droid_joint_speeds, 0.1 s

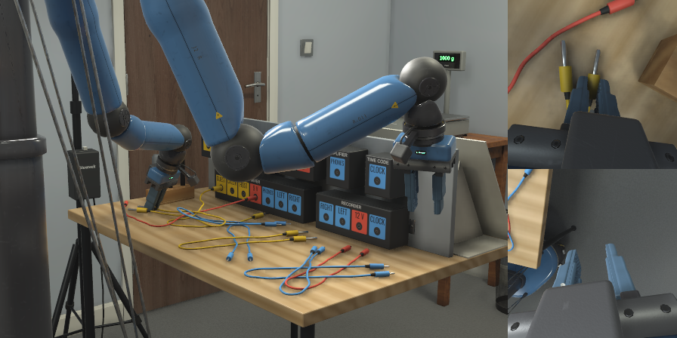R joints 39 16 103 15 -112 -61, 463 -459 212, 23 12 -97, 48 -88 0, 34. L joints 30 17 63 -25 -80 92, 426 520 17, -19 38 -91, 89 46 0, 14. Torso joints 741. Base. Camera -463 -1266 500, 56 81 -19, 82 -57 0

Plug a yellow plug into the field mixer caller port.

[0.01, 0.00, 0.01, 0.01, 0.00, -0.01, 0.64, 0.01, -0.16, 0.70, 0.03, -0.47, -0.24, 1.00, 0.001, 0.000, 0.000, 0.00]
